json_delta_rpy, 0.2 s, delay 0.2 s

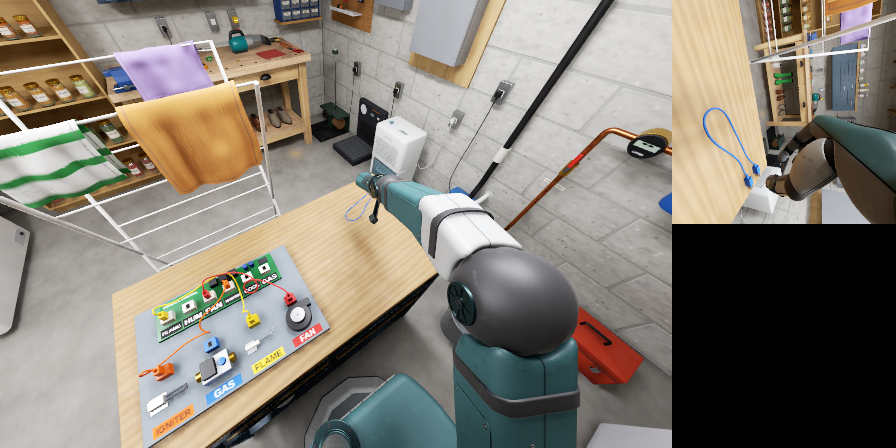R 390 660 143, 61 19 -77, -22 97 6, 13, tips 15 27 124, 15 66 125, 6 43 74. Base. Head 58 52. Camera -21 249 683, 33 52 -79, 85 -53 0

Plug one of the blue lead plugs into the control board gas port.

{"arm": {"position": {"x": 39.1, "y": 26.4, "z": -13.9}, "rotation": {"roll": 0.2, "pitch": 0.4, "yaw": -2.0}}}
